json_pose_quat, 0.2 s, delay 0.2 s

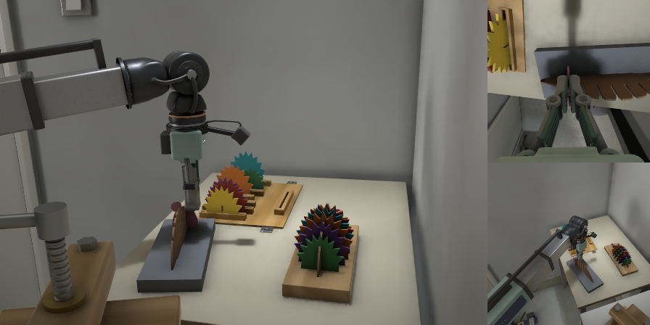R 440 -556 77, -2 0 -100, -98 -21 2, 2. Base. Camera -369 -871 401, 93 25 -28, 25 -97 -3
{"arm": {"position": [0.440, -0.556, 0.077], "rotation": [0.005, 0.779, -0.627, -0.006], "gripper": 0.002}, "base": [0.000, 0.000, 0.000]}

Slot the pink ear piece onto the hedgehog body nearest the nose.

{"arm": {"position": [0.440, -0.556, 0.063], "rotation": [0.006, 0.779, -0.627, -0.006], "gripper": 0.000}}
